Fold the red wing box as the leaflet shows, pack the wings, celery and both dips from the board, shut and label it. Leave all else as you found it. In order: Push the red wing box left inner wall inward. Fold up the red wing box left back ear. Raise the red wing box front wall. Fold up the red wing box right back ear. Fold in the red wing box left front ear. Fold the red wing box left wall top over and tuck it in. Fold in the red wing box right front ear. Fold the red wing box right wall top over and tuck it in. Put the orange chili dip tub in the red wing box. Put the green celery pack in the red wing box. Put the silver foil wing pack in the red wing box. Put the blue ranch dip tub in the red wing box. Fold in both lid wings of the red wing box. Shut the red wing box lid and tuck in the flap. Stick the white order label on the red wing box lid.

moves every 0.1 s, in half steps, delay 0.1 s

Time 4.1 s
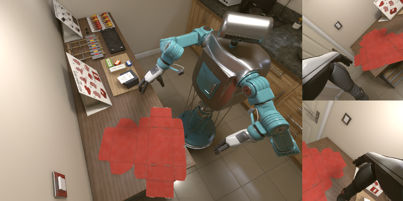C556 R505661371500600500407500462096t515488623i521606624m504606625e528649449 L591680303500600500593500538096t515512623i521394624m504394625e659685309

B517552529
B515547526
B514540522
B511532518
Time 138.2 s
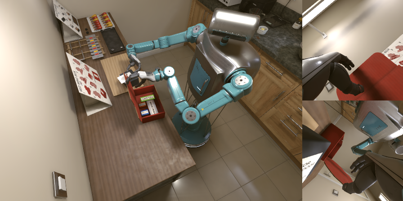C556 R466708453461511408591486460050t515514624i521579626m504579625e528698525 L472680401424561477559579518062t515492624i521415625m504415625e558694354

L473542488
L495542493499500502500
L505526498494500515500
L511514501492500528500e516520491
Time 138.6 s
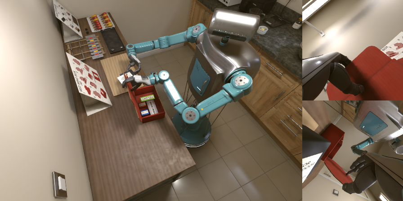C556 R466708453461511409591486460050t515514624i521579626m504579625e528698525 L467688399423560477557580517062t515492624i521415625m504415625e558696355

L511510501490500536500e515518492
L511514501490500536500i500502500
L509516500490500536500
L507520499489500537500
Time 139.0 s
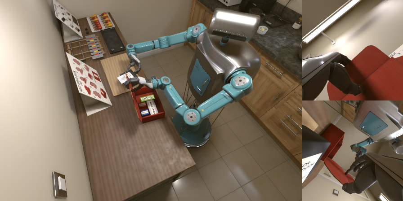C556 R466708453461511409591487460050t515514624i521579626m504579625e528698525 L469689400411537473535593511063t515491624i521412625m504415625e561700354

L504522500489500537500i500505501
L506524501488500535500t500502500i500507501
L514528503490500531500t500503500i500508501
L524532506492500528500t500504500i500510500
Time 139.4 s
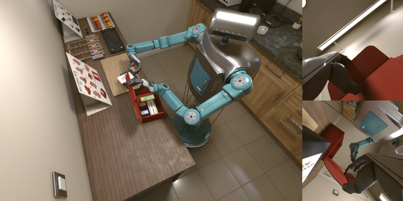C556 R466708453461511409591487460050t515514624i521579626m504579625e528698525 L471690400405511472510599503063t515490624i521409625m504415625e563704356

L532538508497500510500t500502500i500512500e512516504
L535542507500500491500i500513500
L536538508503498481500t500499500i500511501
L536536508506498476500i499509501
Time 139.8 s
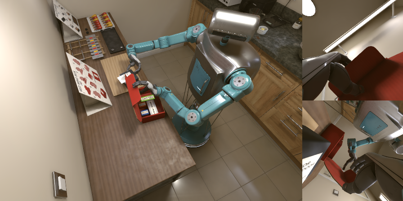C556 R466708453461511409591486460050t515514624i521579626m504579625e528698525 L478697403404507472506600502063t515492624i522415625m504415625e566707357

L538530509510500469500
L538528509510500460500
L533528506512498452500e514510494
L521528502513498450500e505506498
